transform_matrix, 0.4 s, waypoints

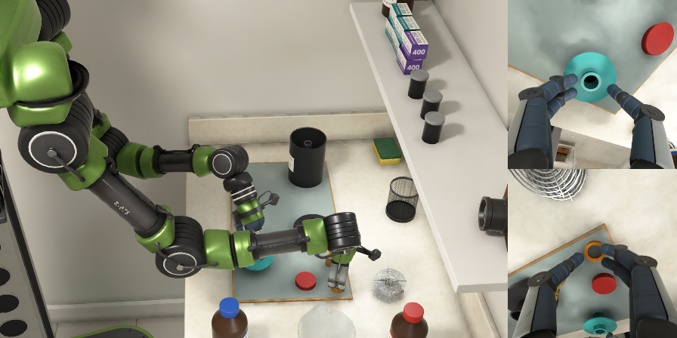R 653 -289 43, 0 0 -100, -62 -78 0, 24, tips 0 -21 146, 12 20 147, -12 20 147. L 480 -154 70, 9 -9 -99, 20 -97 11, 43, tips 0 31 145, 12 -30 147, -12 -30 147. Base. Camera 104 -1242 1304, 25 72 -65, 95 -32 1
right matrix: 0.785 -0.620 -0.002 0.653 -0.620 -0.785 -0.001 -0.289 -0.001 0.002 -1.000 0.043; gripper: 0.024; thumb: 0.000 -0.021 0.146; index: 0.012 0.020 0.147; middle: -0.012 0.020 0.147
left matrix: 0.976 0.200 0.090 0.480 0.208 -0.974 -0.091 -0.154 0.069 0.108 -0.992 0.070; gripper: 0.043; thumb: 0.000 0.031 0.145; index: 0.012 -0.030 0.147; middle: -0.012 -0.030 0.147
base: 0.000 0.000 0.000

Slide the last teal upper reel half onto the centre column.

right matrix: 0.785 -0.620 -0.002 0.652 -0.620 -0.785 -0.001 -0.289 -0.001 0.002 -1.000 0.043
left matrix: 0.978 0.206 -0.001 0.481 0.206 -0.978 0.000 -0.155 -0.001 -0.001 -1.000 0.053; index: 0.012 -0.030 0.146; middle: -0.012 -0.029 0.147
